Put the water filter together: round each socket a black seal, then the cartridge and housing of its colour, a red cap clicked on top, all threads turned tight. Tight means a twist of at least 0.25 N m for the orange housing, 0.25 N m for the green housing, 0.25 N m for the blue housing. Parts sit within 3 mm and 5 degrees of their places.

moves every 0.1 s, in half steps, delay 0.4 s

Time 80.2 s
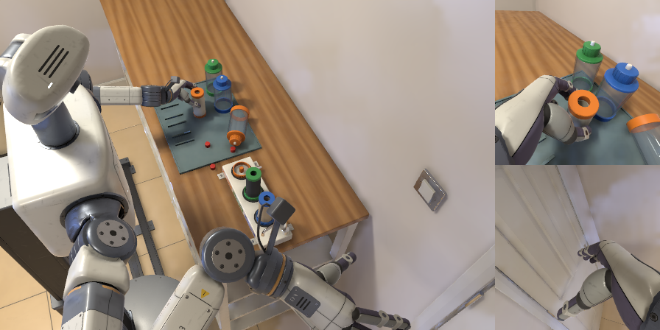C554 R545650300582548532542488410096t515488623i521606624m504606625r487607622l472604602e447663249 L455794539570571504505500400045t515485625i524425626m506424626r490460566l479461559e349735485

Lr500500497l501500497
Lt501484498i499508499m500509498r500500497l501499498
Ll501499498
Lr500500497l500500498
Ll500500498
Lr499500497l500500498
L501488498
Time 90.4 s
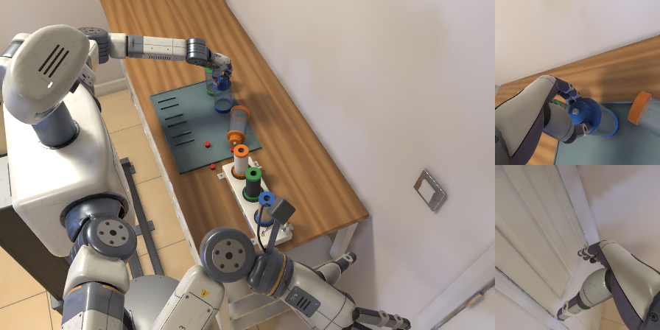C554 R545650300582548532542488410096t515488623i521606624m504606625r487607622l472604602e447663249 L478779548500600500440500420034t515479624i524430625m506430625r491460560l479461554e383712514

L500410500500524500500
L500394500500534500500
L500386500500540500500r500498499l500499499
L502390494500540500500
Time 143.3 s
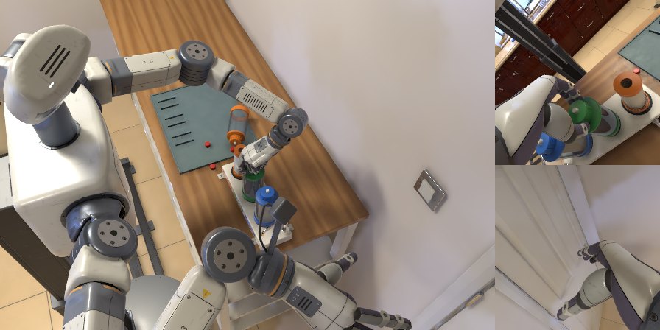C554 R545650300582548532542488410096t515488623i521606624m504606625r487607622l472604602e447664249 L507770441499600500599501515034t516478624i524429625m506429624r490457556l478459551e465699477

hold
Lt501479495i499509498m500509498
Lt500492498i499504499m500503499
Lt500501500i500499500m500499500
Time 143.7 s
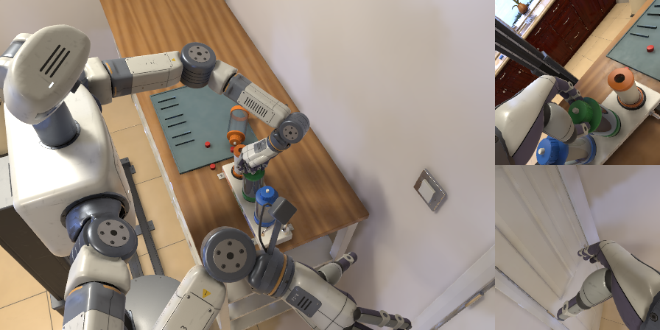C554 R545650300582548532542488410096t515488623i521606624m504606625r487607622l472604602e447664249 L507770441500600499600500509034t516478624i524429625m506429624r490457556l478459551e465699477

Lt500503500i500497500m500497500
Lt500503500i500495500m500496500
Li500497500
Lt500501500
L502500501
Lt500503500i500498500m500498500r500501502l500501502
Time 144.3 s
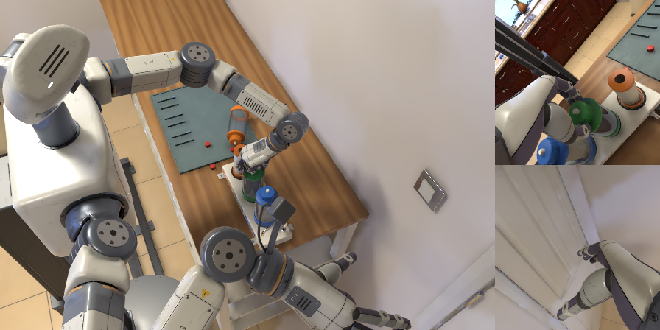C554 R545650300582548532542488410096t515488623i521606624m504606625r487607622l472604602e447664249 L506770441500600500600500509041t516482624i524425625m506426625r490457556l478459551e465699477

Lr500502506l500502505
L500502500500496500500m500498500r500501505l500501504
L500504500500470500500t499500500
L500502500500438500500r500500502l501500502e482508530
L499502502500408500500r500500502
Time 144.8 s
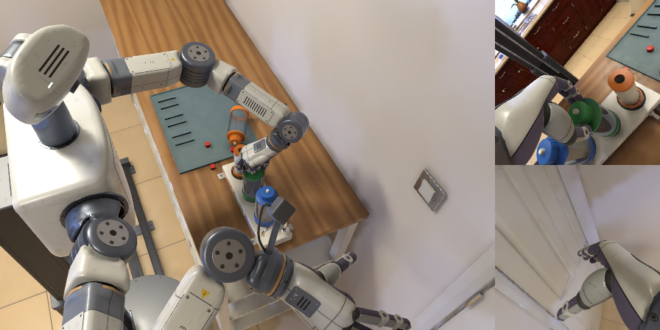C554 R545650300582548532542488410096t515488623i521606624m504606625r487607622l472604602e447664249 L507770441500600500600500509047t516484624i524423625m506423625r490458559l478460553e465699477

L499500502500390500500r500500502e448512569
L499500502500380500500r500500502l500500502
L499498502500378500500r500500502e421504586
L497500501498378499500l500500502
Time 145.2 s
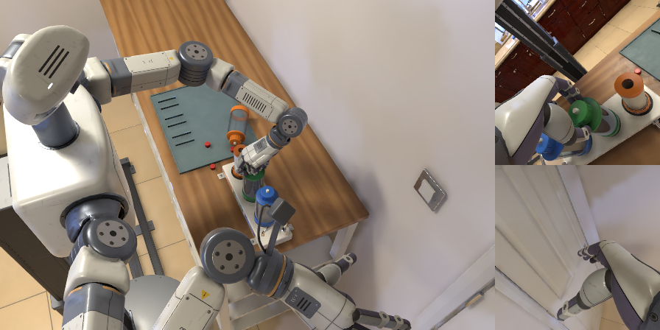C554 R545650300582548532542489410096t515488623i521606624m504606625r487607622l472604602e447664249 L507770441500600500590500543048t515485624i524422625m506422625r490459563l479460557e462700482

L498500499499378497500r500501501e413490579
L498500499499384497500r500501501
L500500500501396498500e439468550
L500500500500408500500e459460535
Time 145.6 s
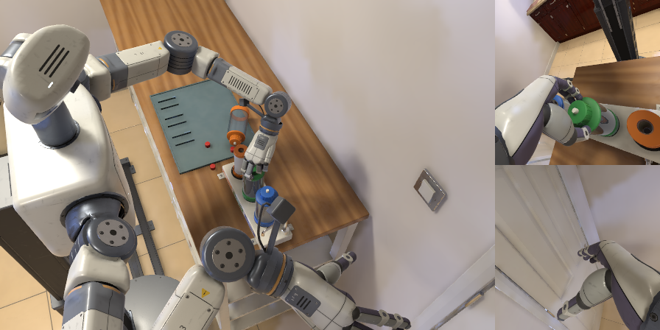C554 R545650300582548532542488410096t515488623i521606624m504606625r487607622l472604602e447664249 L507770441499600501521499598048t515485624i524422625m506422625r490459565l478460559e448702497

L501500498498418499500
L499500497498428499500
L499500497498430499500e477506511
L499500497500428500500e468548508
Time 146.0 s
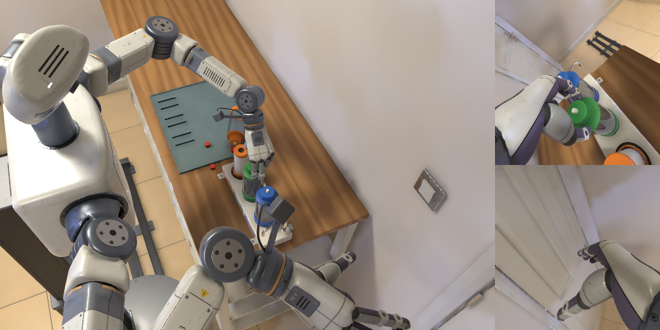C554 R545650300582548532542488410096t515488623i521606624m504606625r487607622l472604602e447664249 L507770441499600501460499592048t515485624i524422625m506422625r490460566l478460559e436696508

L498502499500422500500e463588498
L501500503501414498500e467604485
L503500503501400498500
L503500503503388499500
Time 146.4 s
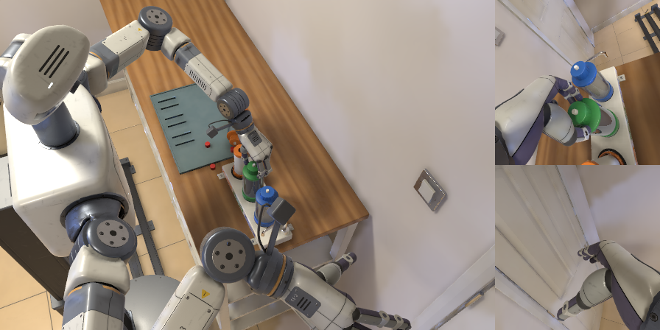C554 R545650300582548532542488410096t515488623i521606624m504606625r487607622l472604602e447664249 L506770441499600500422499562048t515485624i524422625m506422625r490460566l478460559e431697510

L504500501503390499500
L503500499502402501500
L503500499500436500500
hold
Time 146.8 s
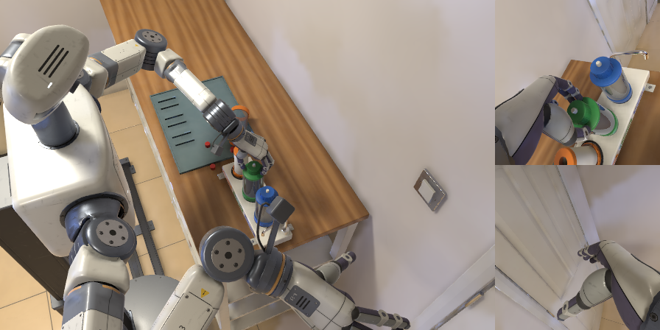C554 R545650300582548532542488410096t515488623i521606624m504606625r487607622l472604602e447664249 L506770441500600500400500493048t515485624i524422625m506422625r490460566l478460559e428714506

L499500502502494501500
L497500501t500497500i500503500m500503500
Lt500495500i500505500m500506500
Lt501491500i499504500m500504500r500500499l501500499
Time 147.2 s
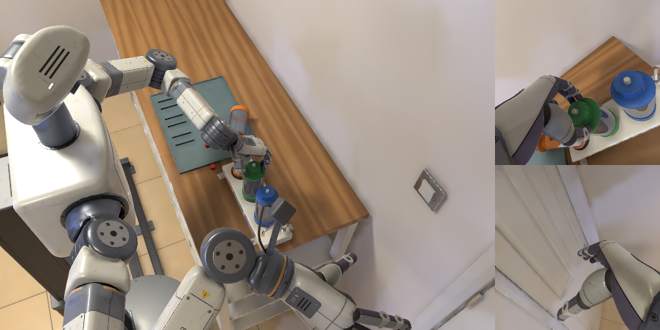C554 R545650300582548532542489410096t515488623i521606624m504606625r487607622l472604602e447664249 L507770441500600499410500457048t515485624i524422625m506422625r490460566l478460559e434722498

Lt500494500i500504500m500504500r500500501l500501500
Lt500502500i500504500m500504500
Lt500497500i500501500m500501500
Lt501485497i499505499m500506498r500500498l501499498
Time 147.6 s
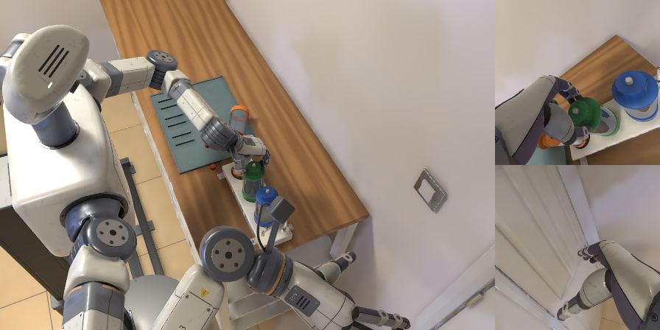C554 R545650300582548532542488410096t515488623i521606624m504606625r487607622l472604602e447664249 L506770441500600500410500457039t515480624i524426625m506426625r490460566l479460559e434722498

Lt502474493i499510498m500510497r500500497
L500500500500502500500t503472491i499512497m500512496r500500497l501499497
L502500501500526500500t503472492i499514497m499514496r500500497
L502500501500558500500r500500497l500500498
L502502501500588500500r500500497l500500498e461452548
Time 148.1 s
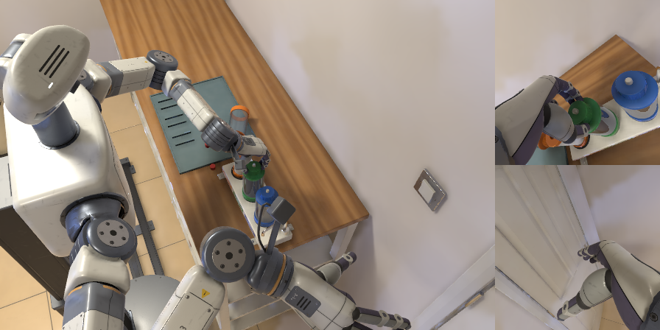C554 R545650300582548532542488410096t515488623i521606624m504606625r487607622l472604602e447664249 L506770441500600500410500457035t515478624i524428625m506428625r490460565l479461558e434722498

L500502500499606502500t503471491m500512496r500500497l500500498
L498502499499608502500e479426544
L499502497497600501500t502472491i498513497r500499497l500499498
L499502497497590501500e513432517
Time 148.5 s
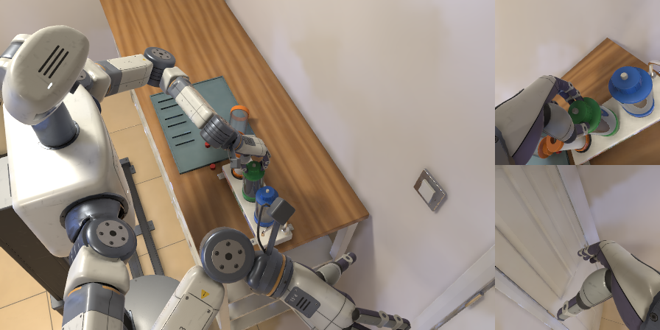C554 R545650300582548532542488410096t515488623i521606624m504606625r487607622l472604602e447664249 L506770441500600501401500489034t515478624i524429625m505429625r490460561l479460555e430718504

L499502497497582501500e530430506
L500502500500576500500r500499498l500499498
L500500500500572500500
L500500500500578500500
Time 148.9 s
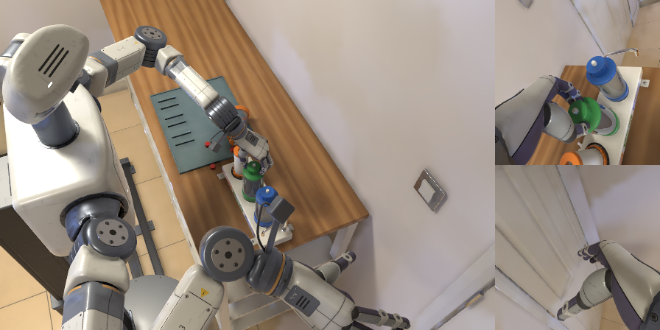C554 R545650300582548532542488410096t515488623i521606624m504606625r487607622l472604602e447664249 L506770441499600501412499548034t515477624i524428625m506429625r490459558l479459553e428704510

L501500498500588500500r499498499e538518473
L501500498500598500500
L501500498500608500500
L499500497499618502500e581510434
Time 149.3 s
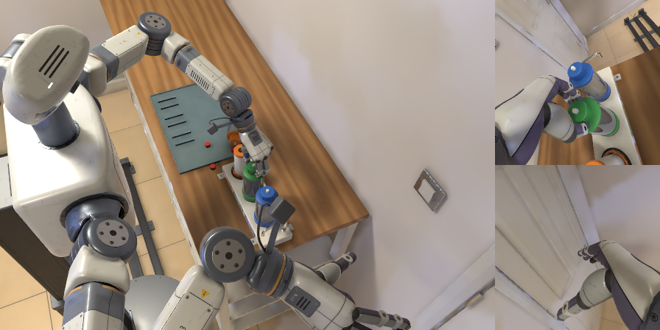C554 R545650300582548532542488410096t515488623i521606624m504606625r487607622l472604602e447664249 L506770441500600501447499585034t516477624i523428625m506429625r490458556l478458551e433699508

L499500497500622500500
L499500497500624500500
L499498497500624500500e579490414
L498498499502620501500
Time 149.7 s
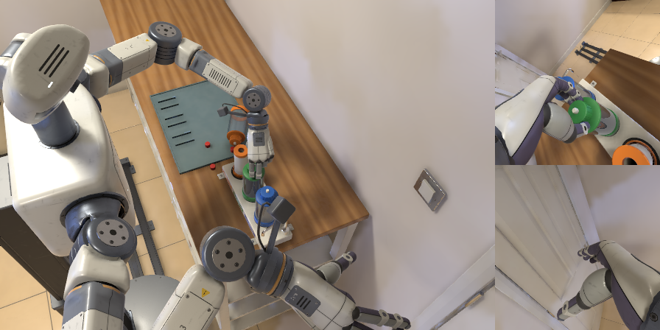C554 R545650300582548532542488410096t515488623i521606624m504606625r487607622l472604602e447664249 L507770441500600500512500599034t516477624i523428625m506429625r490457556l478458551e446703499

L498498499502608501500
L498498499502592501500e538482447
L498498499502558501500
L498498499503526499500t500472491
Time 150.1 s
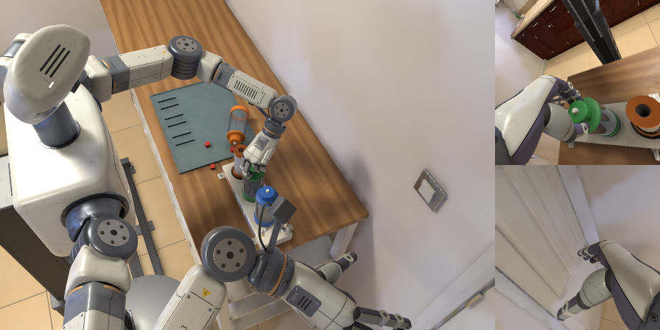C554 R545650300582548532542488410096t515488623i521606624m504606625r487607622l472604602e447664249 L507770441500600499587500550034t516477624i523428625m506429625r490457556l478458551e460701483

hold
hold
hold
Lt500486497i499507499m500506499
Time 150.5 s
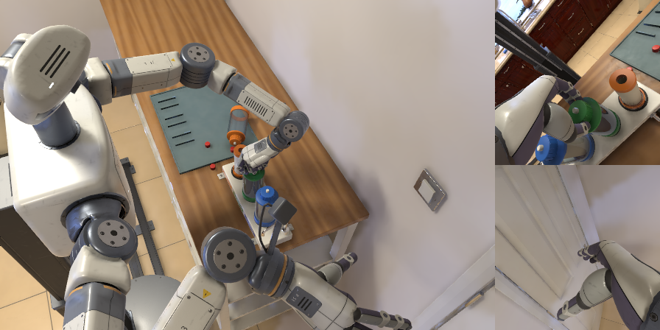C554 R545650300582548532542488410096t515488623i521606624m504606625r487607622l472604602e447664249 L507770441499600500600501510034t516477624i523428625m506429625r490457556l478458551e466699476

Lt501500500i500501500m500501500
Lt500502500i500498500m500498500
Lt500503500i500496500m500496500
Lt499504500i500494500m500494500r500501502l500501501
Lt499504500i500497500m500497500r501504504l501502505
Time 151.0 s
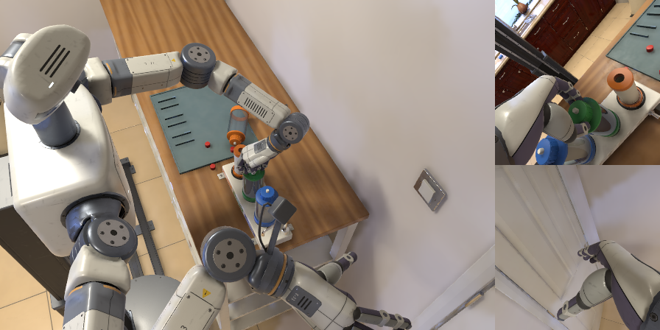C554 R545650300582548532542488410096t515488623i521606624m504606625r487607622l472604602e447664249 L507770441499600500600501509036t516479624i523428626m506428625r490457556l478458551e466699476

L501500503500500500500t499502500r500501505l500501504
Lr500501503l501502504
L500502500t500501500i500499500m501498500r500499504l501501504
Ll501501504
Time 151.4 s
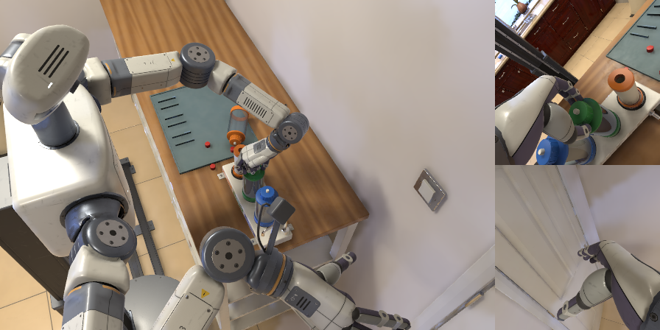C554 R545650300582548532542488410096t515488623i521606624m504606625r487607622l472604602e447664249 L506770441500600500600500509046t516484625i524423626m506423625r490458558l478459552e465699476

L500504500500484500500r500499503
L500502500500454500500r500500502
L499502502500424500500l500500501
L499500502500400500500r500501501e455514561
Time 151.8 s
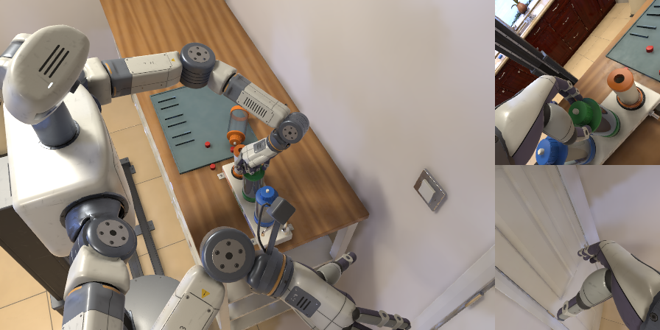C554 R545650300582548532542488410096t515488623i521606624m504606625r487607622l472604602e447664249 L506770441500600500600500509048t515485625i524422625m506422625r490459563l479461558e465699476

L499500502500390500500r500501501
L497500501500384500500e431506581
L498500499501384498500
L500498500499384497500e419496579
